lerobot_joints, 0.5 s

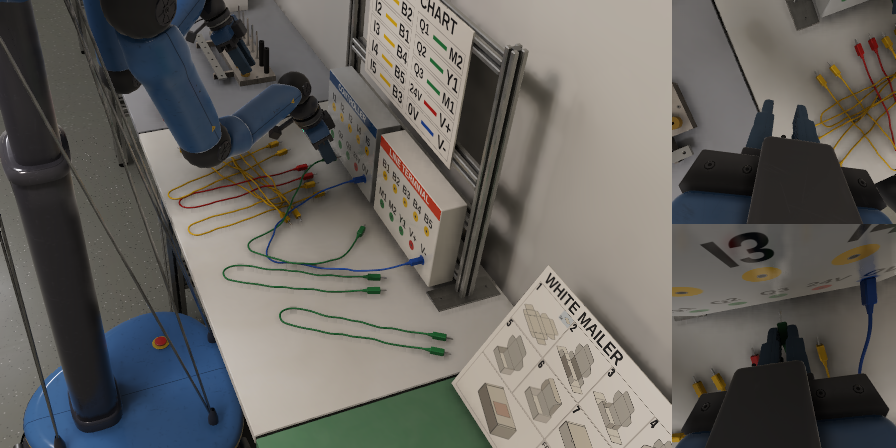R joints -37 16 75 -15 -71 40, 531 59 77, 41 0 -91, 0 -100 0, 11. L joints 40 -3 114 29 -100 -64, 425 367 176, 43 -26 -87, -52 -85 0, 26. Torso joints 789. Base. Camera -97 -1372 1182, 32 69 -65, 92 -38 5
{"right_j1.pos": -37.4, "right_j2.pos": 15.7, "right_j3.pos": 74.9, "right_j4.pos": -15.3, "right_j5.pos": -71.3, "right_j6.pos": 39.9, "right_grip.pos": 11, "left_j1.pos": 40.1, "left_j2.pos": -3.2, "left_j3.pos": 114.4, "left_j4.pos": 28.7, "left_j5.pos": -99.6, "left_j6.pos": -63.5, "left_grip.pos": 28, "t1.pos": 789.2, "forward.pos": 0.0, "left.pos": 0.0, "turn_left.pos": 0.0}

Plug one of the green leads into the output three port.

{"right_j1.pos": -36.9, "right_j2.pos": 16.3, "right_j3.pos": 74.3, "right_j4.pos": -15.1, "right_j5.pos": -71.2, "right_j6.pos": 39.4, "right_grip.pos": 0, "left_j1.pos": 40.1, "left_j2.pos": -3.2, "left_j3.pos": 114.5, "left_j4.pos": 28.8, "left_j5.pos": -99.6, "left_j6.pos": -63.5, "left_grip.pos": 28, "t1.pos": 789.2, "forward.pos": -0.1, "left.pos": 0.0, "turn_left.pos": 0.0}
